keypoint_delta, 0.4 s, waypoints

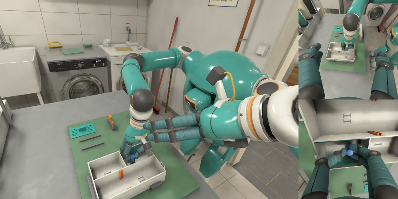R -24 480 403, -9 100 -5, -86 -10 -50, 5, tips 0 -11 144, 12 10 145, -12 12 146. L 80 212 276, -47 59 66, 83 5 55, 126, tips 0 75 145, 12 -74 147, -12 -74 147. Base. Camera 537, 3 50 86, 100 -7 0

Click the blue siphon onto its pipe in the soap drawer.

R500509499496499500504500505t500511495i500492497m500491497 L499501499499499499499499499 B500500500
